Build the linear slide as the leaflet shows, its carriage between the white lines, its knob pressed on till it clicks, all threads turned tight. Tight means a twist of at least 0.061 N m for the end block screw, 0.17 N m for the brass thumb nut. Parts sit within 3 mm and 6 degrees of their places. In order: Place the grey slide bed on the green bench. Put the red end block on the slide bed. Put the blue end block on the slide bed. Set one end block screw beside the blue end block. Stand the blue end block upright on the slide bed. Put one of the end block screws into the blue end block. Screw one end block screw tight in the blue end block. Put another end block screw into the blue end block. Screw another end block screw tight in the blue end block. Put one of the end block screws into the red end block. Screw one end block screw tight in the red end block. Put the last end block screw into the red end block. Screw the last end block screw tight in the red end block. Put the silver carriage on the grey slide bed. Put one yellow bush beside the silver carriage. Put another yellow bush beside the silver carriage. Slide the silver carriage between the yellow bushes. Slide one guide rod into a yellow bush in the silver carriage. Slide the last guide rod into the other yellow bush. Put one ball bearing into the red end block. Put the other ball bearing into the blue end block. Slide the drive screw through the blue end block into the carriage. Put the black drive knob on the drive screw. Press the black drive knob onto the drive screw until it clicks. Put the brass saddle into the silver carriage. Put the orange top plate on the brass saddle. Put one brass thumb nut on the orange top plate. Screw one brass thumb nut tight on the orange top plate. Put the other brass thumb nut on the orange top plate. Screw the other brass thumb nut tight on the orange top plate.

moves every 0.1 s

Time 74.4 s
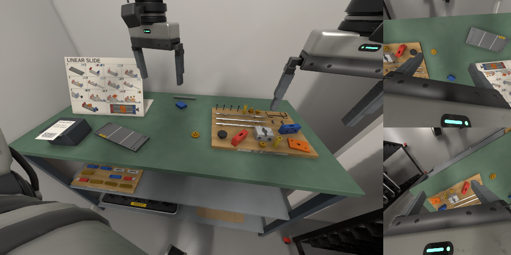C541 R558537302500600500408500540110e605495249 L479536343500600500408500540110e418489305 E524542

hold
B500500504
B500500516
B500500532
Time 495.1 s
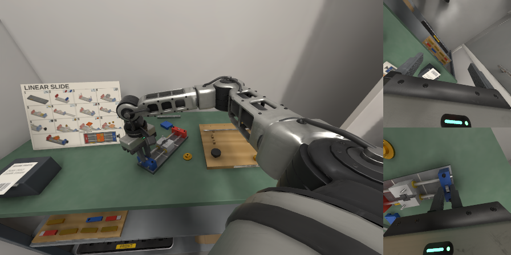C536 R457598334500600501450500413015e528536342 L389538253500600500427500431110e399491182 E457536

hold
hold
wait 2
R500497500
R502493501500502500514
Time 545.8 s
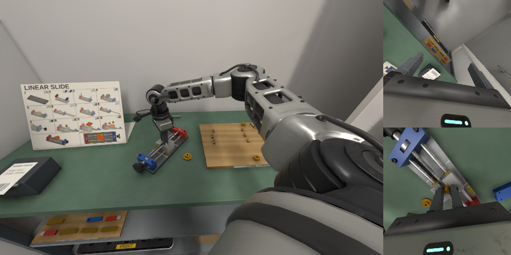C536 R470597358499600501447499585019e540527343 L389538253500600500427500431110e399491182 E457536

R503481499500502500500e503488499
R517481498500509500500
R534487498499517500540
R546493497499523500540
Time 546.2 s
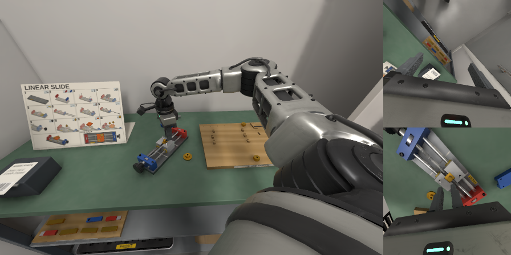C536 R478590358499600500459499591027e548524342 L389538253500600500427500431110e399491182 E457536

R551497496500525500540
R553499496500526499533
R553500496499526499500
R553501496499526500500
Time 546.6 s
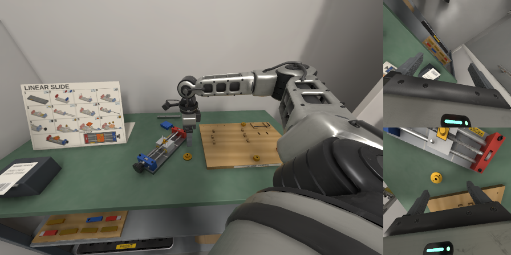C536 R498589356499600501492499600090e570526337 L389538253500600500427500431110e399491182 E457536

R554502496500526500500
R553502496500526499500
R553502496499526499500
R553502496499525499500
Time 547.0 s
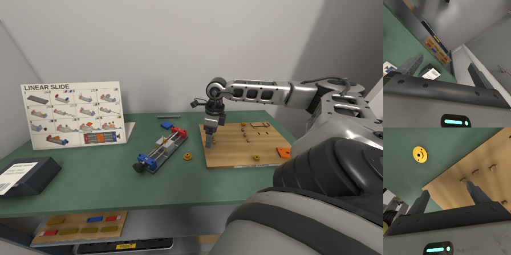C536 R524590354499600500537500593090e590533324 L389538253500600500427500431110e399491182 E457536

R554503495500525500500
R554503496500526500500e530520460
R553503496500526499500e525519461
R552504496500526499500e520516462
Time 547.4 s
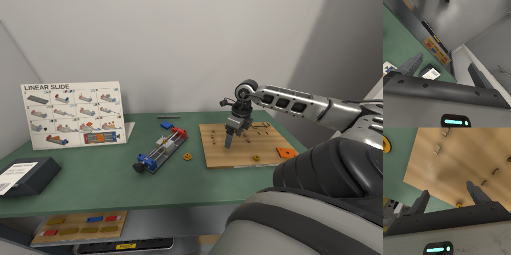C536 R548591353499600500569500572090e604541307 L389538253500600500427500431110e399491182 E457536

R553504496499526499500e517515462
R553503496499525500500e513513464
R553504496500525499500e510512466
R554504496500526499500
